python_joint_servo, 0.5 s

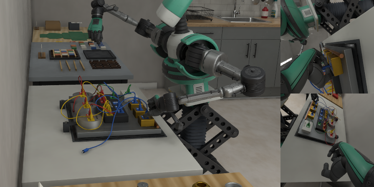R joints 115 85 -78 101 119 -100 -42, 401 -373 263, -13 -15 -98, 36 92 -19, 11, tips 17 28 106, 17 66 108, 7 43 74, -10 40 66, -22 39 59. L joints 112 121 -120 127 141 -70 -162, 308 276 74, 63 -56 -54, 65 76 -3, 1, tips 18 -34 106, 18 -56 108, 7 -45 63, -10 -43 56, -22 -41 51. Torso joints 194. Base. Camera 763 1915 680, -24 -93 -29, -97 24 4
right.servo_j([2.010, 1.480, -1.360, 1.769, 2.084, -1.744, -0.730])
right.gripper.move(0.011)
right.move_thumb(0.017, 0.028, 0.106)
right.move_index(0.017, 0.066, 0.108)
right.move_middle(0.007, 0.043, 0.074)
right.move_ring(-0.010, 0.040, 0.066)
right.move_little(-0.022, 0.039, 0.059)
left.servo_j([1.959, 2.113, -2.099, 2.221, 2.460, -1.216, -2.832])
left.gripper.move(0.001)
left.move_thumb(0.018, -0.034, 0.106)
left.move_index(0.018, -0.056, 0.108)
left.move_middle(0.007, -0.045, 0.063)
left.move_ring(-0.010, -0.043, 0.056)
left.move_little(-0.022, -0.041, 0.051)
torso.move(0.194)
base.move(0.000, 0.000, 0.000)

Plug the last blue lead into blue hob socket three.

right.move_index(0.017, 0.067, 0.108)
right.move_middle(0.007, 0.044, 0.074)
right.move_little(-0.021, 0.039, 0.059)
left.servo_j([1.960, 2.117, -2.101, 2.221, 2.467, -1.220, -2.837])
left.gripper.move(0.006)
left.move_thumb(0.018, -0.031, 0.106)
left.move_index(0.018, -0.060, 0.108)
left.move_middle(0.006, -0.045, 0.064)
left.move_ring(-0.010, -0.043, 0.055)
